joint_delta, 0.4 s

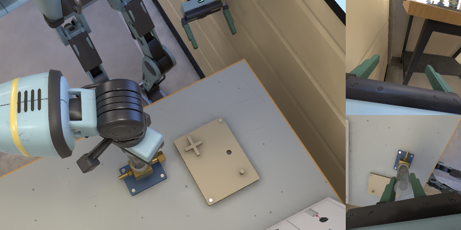R joints 130 44 -103 105 -79 86 129, 489 -210 1013, 0 0 -100, -94 -35 0, 33. L joints -32 4 -3 120 -50 12 -136, 256 199 738, 92 -25 -29, -27 -96 -4, 110. Torso joints 435. Camera 742 -284 1789, -32 21 -92, 61 79 -3

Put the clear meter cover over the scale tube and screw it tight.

R500501500501500501506519
